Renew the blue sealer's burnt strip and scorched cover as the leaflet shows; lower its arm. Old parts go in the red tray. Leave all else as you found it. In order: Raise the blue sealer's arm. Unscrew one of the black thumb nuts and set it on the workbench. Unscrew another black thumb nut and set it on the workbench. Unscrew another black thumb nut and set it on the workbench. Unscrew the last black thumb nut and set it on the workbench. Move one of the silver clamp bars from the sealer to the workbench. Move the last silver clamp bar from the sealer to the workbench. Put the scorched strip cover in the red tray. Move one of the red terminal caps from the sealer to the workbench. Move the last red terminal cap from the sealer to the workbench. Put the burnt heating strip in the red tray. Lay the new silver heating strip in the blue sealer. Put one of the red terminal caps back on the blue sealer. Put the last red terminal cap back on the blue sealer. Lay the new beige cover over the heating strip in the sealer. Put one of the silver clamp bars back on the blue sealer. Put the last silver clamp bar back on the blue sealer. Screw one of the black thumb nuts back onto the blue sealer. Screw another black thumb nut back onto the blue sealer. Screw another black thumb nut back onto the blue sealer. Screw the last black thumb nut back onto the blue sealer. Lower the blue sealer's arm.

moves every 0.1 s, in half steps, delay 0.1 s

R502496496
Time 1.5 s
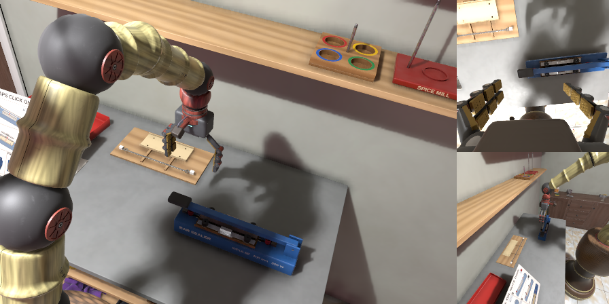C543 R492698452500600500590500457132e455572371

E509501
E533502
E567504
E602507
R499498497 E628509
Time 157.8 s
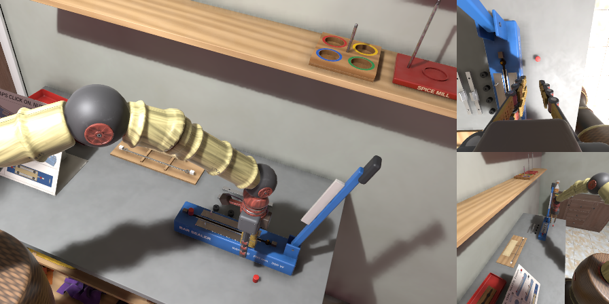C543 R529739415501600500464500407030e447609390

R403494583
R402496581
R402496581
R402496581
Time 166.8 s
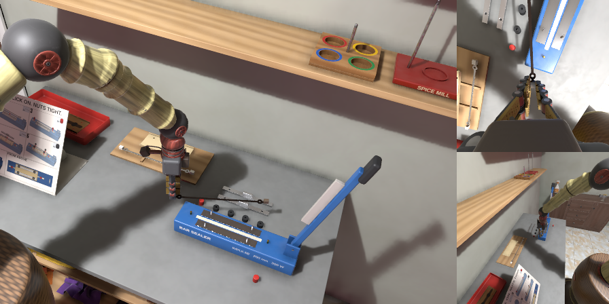C543 R475738458500600500508500400011e418594411

R391496579500398502500
R395498585500400502500
R400498590500402502500
R406496597502404501500
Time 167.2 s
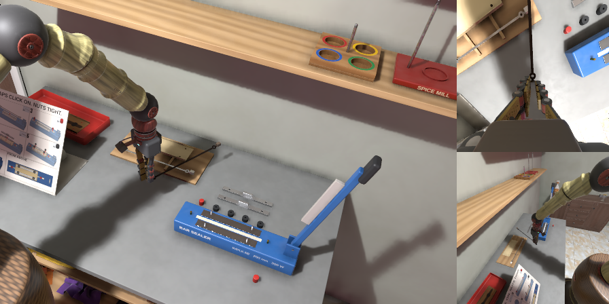C543 R453738475500600499572499430011e407593419

R411496601502410501500
R416496606502414501500
R421496609502420501500
R424496611502426501500
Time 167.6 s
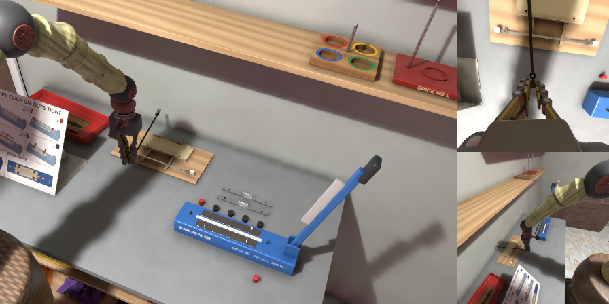C543 R433738498500600499600499494011e397597432

R426496612502434501500
R426498612502440501500
R428498612502444501500
R428496612502446501500
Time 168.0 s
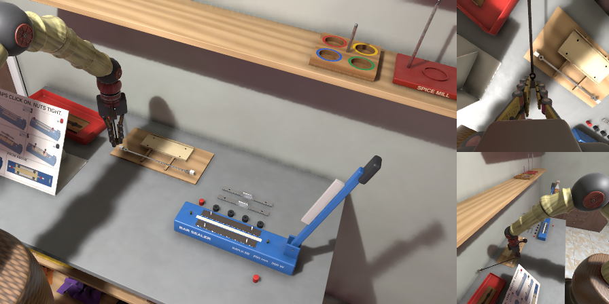C543 R420738518500600499594500535011e391603441

R428496612502448501500
R428496610502452501500
R426498610504454501500
R427496608504454501500
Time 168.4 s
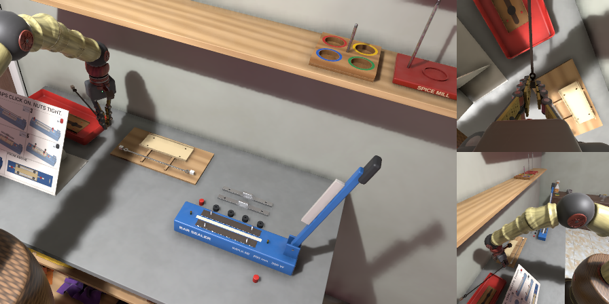C543 R405738541500600498575501566011e384614454

R432496601502458501500
R441500588502464501500
R456522564502474501500
R472544539504482501500
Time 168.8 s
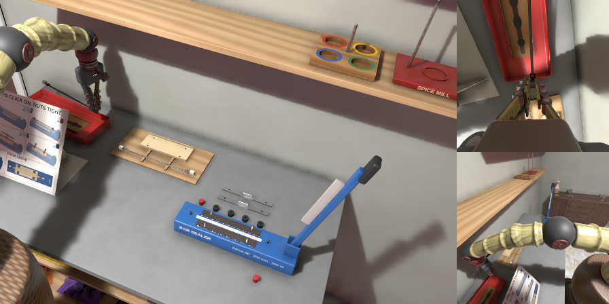C543 R390739563500600499550501586011e376634467

R488552517
R497540505
R501520498502500500500
R501506496
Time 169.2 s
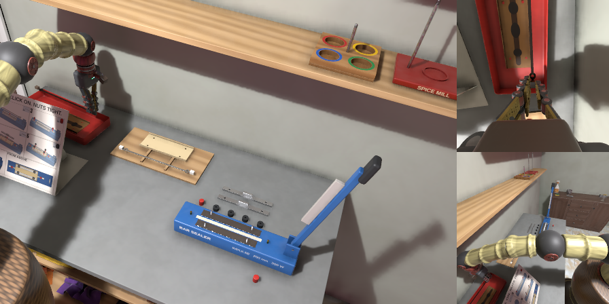C543 R387748568500600500545500589011e375641469

hold
hold
hold
hold
hold
